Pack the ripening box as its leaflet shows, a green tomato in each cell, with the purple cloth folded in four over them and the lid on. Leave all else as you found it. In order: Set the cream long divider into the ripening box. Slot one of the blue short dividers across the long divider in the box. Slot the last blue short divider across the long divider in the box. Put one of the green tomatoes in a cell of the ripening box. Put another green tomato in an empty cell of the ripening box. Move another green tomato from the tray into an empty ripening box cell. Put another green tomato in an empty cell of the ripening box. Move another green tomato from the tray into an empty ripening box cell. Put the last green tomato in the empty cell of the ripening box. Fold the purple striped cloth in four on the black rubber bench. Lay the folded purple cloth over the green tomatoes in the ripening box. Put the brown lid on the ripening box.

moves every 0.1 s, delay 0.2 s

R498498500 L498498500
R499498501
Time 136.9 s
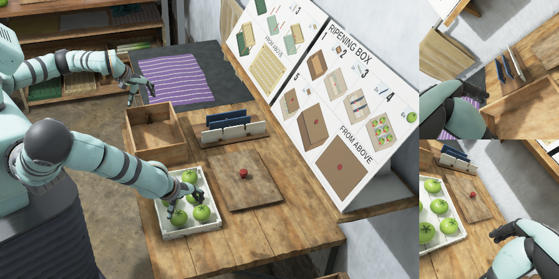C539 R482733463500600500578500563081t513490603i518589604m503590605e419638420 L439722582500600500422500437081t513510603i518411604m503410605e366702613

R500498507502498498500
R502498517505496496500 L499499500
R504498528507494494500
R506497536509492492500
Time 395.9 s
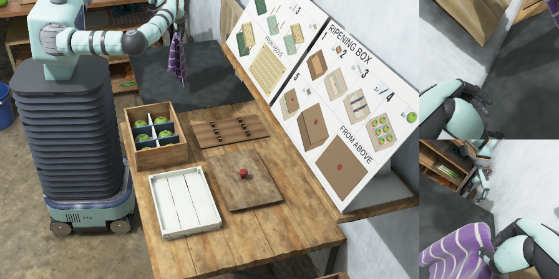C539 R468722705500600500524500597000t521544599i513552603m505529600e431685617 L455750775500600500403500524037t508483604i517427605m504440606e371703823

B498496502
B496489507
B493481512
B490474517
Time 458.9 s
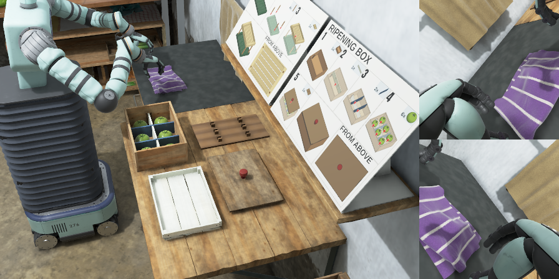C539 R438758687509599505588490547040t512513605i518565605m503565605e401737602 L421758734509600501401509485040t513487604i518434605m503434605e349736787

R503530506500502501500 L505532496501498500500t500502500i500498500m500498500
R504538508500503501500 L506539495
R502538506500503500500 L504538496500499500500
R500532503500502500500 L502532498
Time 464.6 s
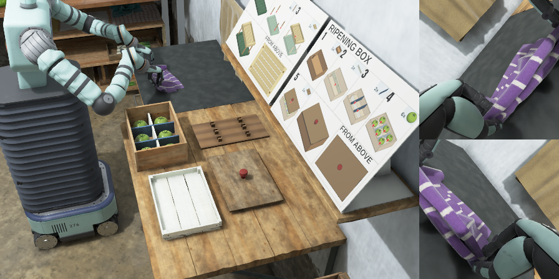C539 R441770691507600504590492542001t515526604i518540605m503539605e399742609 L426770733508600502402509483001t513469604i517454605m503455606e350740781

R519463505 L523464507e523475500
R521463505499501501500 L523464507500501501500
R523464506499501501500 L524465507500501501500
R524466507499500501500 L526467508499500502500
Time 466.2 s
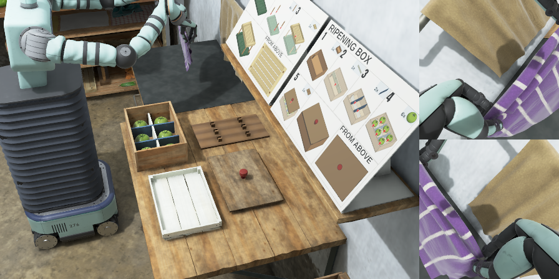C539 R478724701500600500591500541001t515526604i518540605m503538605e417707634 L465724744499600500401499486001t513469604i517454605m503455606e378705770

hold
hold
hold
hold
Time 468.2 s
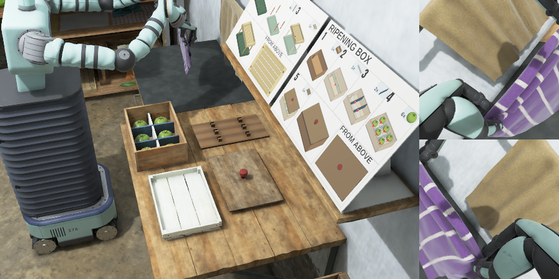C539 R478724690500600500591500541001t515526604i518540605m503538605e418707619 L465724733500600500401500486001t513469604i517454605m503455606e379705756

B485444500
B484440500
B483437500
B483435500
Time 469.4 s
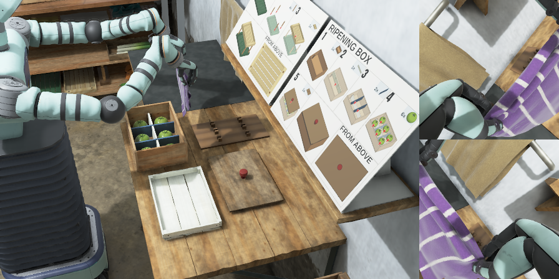C539 R480724607500600500591500541001t515526604i518540605m503538605e419707537 L467724650500600500401500486001t513469604i517454605m503455606e380705673

B490464500
B492472500
B495480500
B497488500
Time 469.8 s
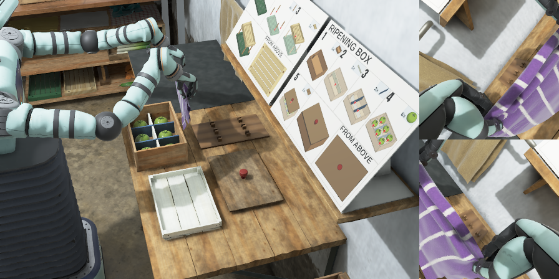C539 R480724588500600500591500541001t515526604i518540605m503538605e420707520 L468724631500600501401500486001t513469604i517454605m503455606e380705656

hold
hold
hold
hold
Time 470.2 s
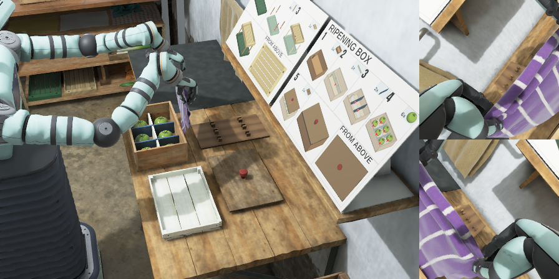C539 R480724584500600500591500541001t515526604i518540605m503538605e420707517 L468724627500600500401500486001t513469604i517454605m503455606e380705653

hold
hold
hold
hold
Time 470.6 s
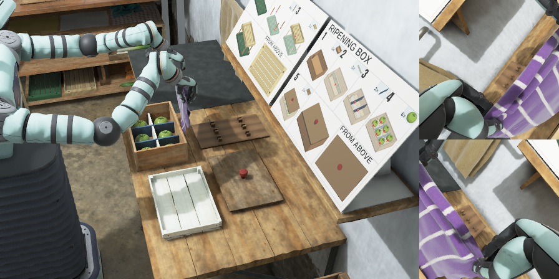C539 R480724584500600500591500541001t515526604i518540605m503538605e420707517 L468724627500600500401500486001t513469604i517454605m503455606e381705653

hold
hold
R499508498 L498508498
R498518495 L498518496
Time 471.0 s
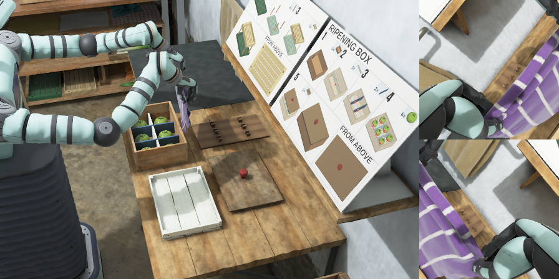C539 R480724584500600500591500541001t515526604i518540605m503538605e420707517 L468724628500600500401500486001t513469604i517454605m503455606e381705653

R493524493 L493524494500500499500
R487525492501500499500 L486525493501500498500
R479521492501500497500 L478521493501500497500
R473516491501500496500 L473516492501500497500
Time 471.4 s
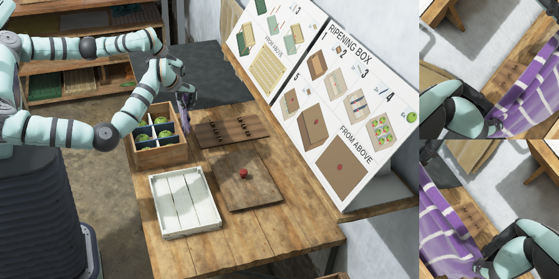C539 R479733582501600500591499541001t515526604i518540605m503538605e418715512 L466733626501600501401501486001t513469604i517454605m503455606e378712655

R470514491501500497500 L470514491501500497500
R470514491501500497500 L470514492501500496500
R471514491501500496500 L471515492501500496500
R472515491501500496500 L472515492501500496500i499513494
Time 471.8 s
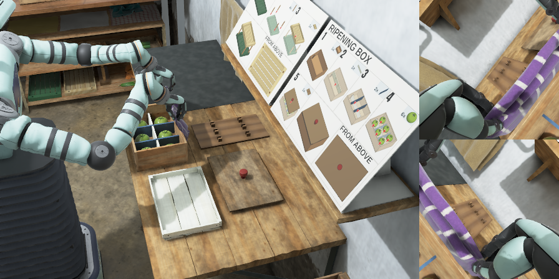C539 R467741579506600502591493541001t515526604i518540605m503538605e414725503 L455741622506600502401507486001t513469604i517454605m503455606e370722661

R472515492501500496500 L472515492501500496500
R472515492501500496500 L471515492501500497500
R471515491501500497500 L471515492501500497500
R471515491501500497500 L472515492501500497500
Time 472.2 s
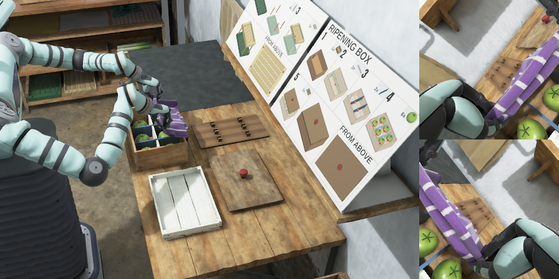C539 R455748575513599504590486540001t515526604i518540605m503538605e408733495 L443748619513599504402514486001t513469604i517454605m503455606e362730664

R472515492500500497500 L472515492501500497500
R474514492500500497500 L473514492501500497500
R479511494 L479511494501500498500
R485507496500500499500 L485507496
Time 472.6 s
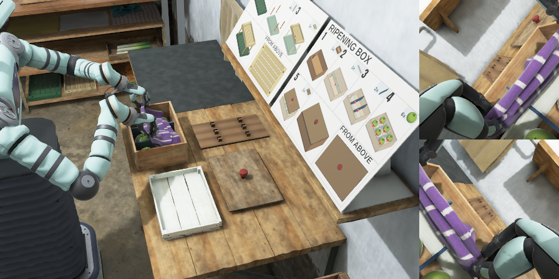C539 R443755572518598505590481540001t515526604i518540605m503538605e401741489 L431755615519598505403519486001t513469604i517454605m503455607e353738666

R492503497 L492503498e497500503
L497501500500500500500e500498503
R500499500e503496498 L500499500
Re503496498
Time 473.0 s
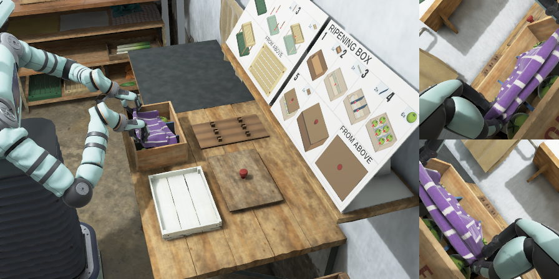C539 R438758570520598506589479540001t515526604i518540605m503539605e399743488 L425758614520598506403521486001t513469604i517454605m503455607e351739666

hold
hold
R505490501500499501500 L505489502500500501500
R511481503500499502500 L512480504499500502500
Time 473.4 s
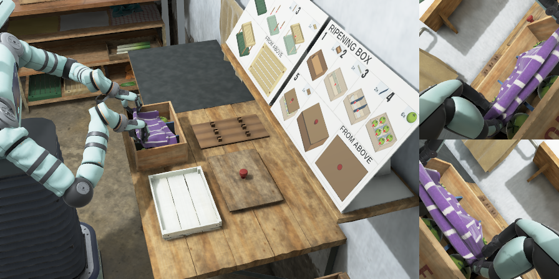C539 R438758570520598506589479540001t515526604i518540605m503539605e399742487 L426758614520598506403521486001t513469604i517454605m503455607e351739666

R515476505499500502500 L516476505499500503500
R517474506499500503500 L517473506499500503500
R518473506499500503500 L519473507499500503500
R519474506499500503500 L521475507499500503500
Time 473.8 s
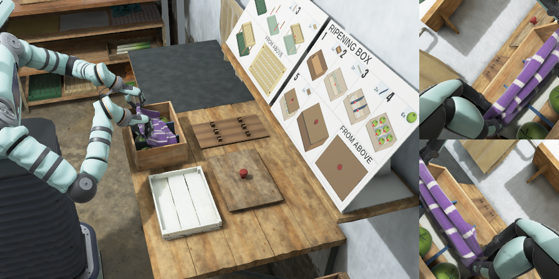C539 R443751572517598505590483541001t515526604i518540605m503539605e405737492 L431751615516599505402517486001t513469604i517454605m503455607e358734665

R522479507499500503500 L524480507499500502500
R526484507500500503500 L527485508499500502500
R528487508500500503500 L529488509499500502500
R527490508499500502500 L529489509499500502500
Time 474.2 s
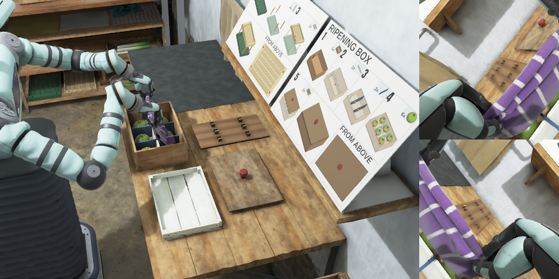C539 R453741575511599503590488541001t515526604i518540605m503538605e411729498 L442741619512599503402512486001t513469604i517454605m503455607e365726663

R520497506 L525494508
R510504503 L518501506
R496513498501500497500 L501511501501500497500
R484520494502500495500 L485519496502500495500
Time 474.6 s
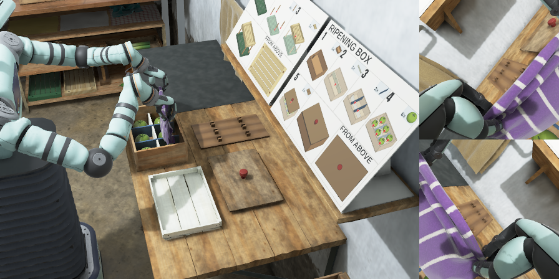C539 R464739578508600502591492541001t515526604i518540605m503538605e414725503 L454739622508600502401508486001t513469604i517454605m503455607e371722660

R477521492502500495500 L477522494502500495500
R475521492501500495500 L475522493501500495500
R475521493501500495500 L475523493501500495500
R476521493501500495500 L475522493502500495500e480517506
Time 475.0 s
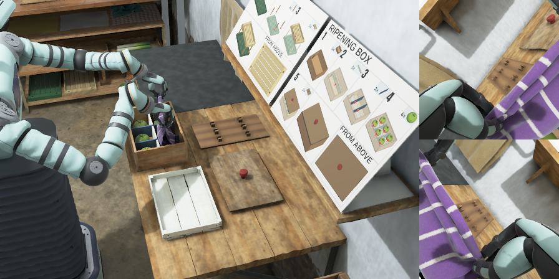C539 R457748576515599505590485541001t515526604i518540605m503538605e408734496 L448747621514599504402515486001t513469604i517454605m503455607e363730662

R475520492501500496500 L474521493502500495500
R475518492501500496500 L474519493501500496500
R480514494501500496500 L478515494501500497500
R485510495 L484510496501500498500
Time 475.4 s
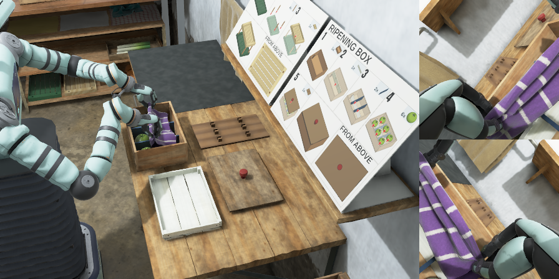C539 R447757573522597506589478540001t515526604i518540605m503539605e400742490 L438757618522597506404523487001t513469604i517454605m503455607e354738665

R492505497500500499500 L491505498
hold
L499499500500500500500
hold
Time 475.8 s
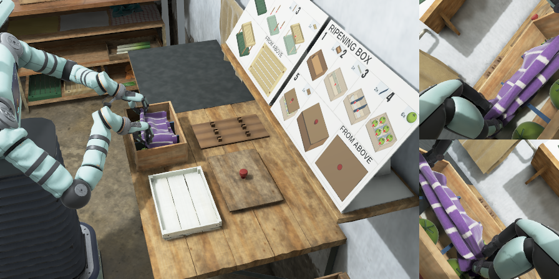C539 R442761572525597507588474540001t515526604i518540605m503539605e397745488 L432761616525597507404525487001t513469604i517454605m503455607e351741665

Lt499500499i501499500m500496500
Lt497511501i500496501m500495500
Li500496500
Lt498511500i500495500m500495499
